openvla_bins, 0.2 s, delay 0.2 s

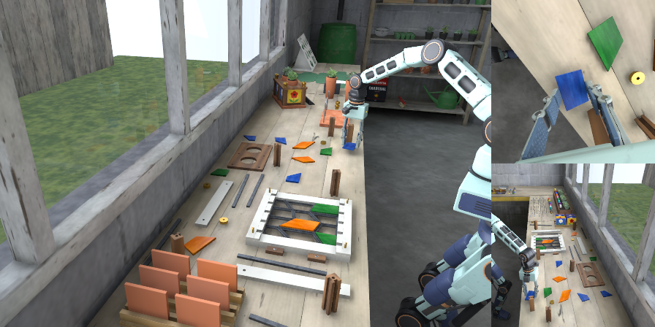R 481 -99 1738, -1 90 44, -85 -24 47, 51. Base. Camera 708, 1 -90 -43

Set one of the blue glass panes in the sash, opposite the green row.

126 94 102 128 131 129 85 128 128 128
